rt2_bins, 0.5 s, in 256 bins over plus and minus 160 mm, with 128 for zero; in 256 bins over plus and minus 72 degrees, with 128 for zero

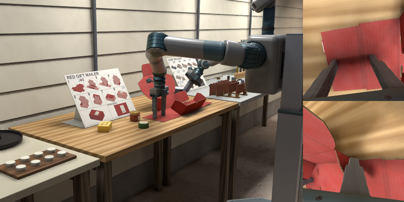R 649 -171 66, 28 58 -76, -30 -70 -64, 0. L 577 227 15, 0 0 -100, -1 -100 0, 76. Base. Camera -546 1949 534, 55 -81 -21, -83 -56 0

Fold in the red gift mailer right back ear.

0 137 184 104 128 128 128 255 128 128 128 128 128 128 103 128 128 128
